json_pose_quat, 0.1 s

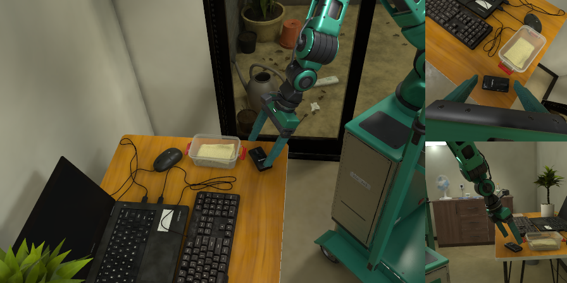R 432 485 55, 12 45 -89, 96 -26 0, 104. Camera -213 990 977, 61 -32 -73, -57 -81 -11
{"arm": {"position": [0.432, 0.485, 0.055], "rotation": [0.145, -0.772, -0.590, -0.188], "gripper": 0.104}}

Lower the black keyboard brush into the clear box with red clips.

{"arm": {"position": [0.434, 0.485, 0.046]}}
